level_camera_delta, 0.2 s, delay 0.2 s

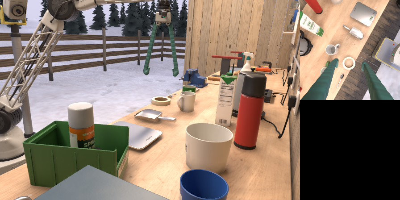R 66 196 1223, -1 100 -1, -99 0 14, 134. Camera 385, 1 28 96, 100 -3 0

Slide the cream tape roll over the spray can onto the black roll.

R510581527502500499500
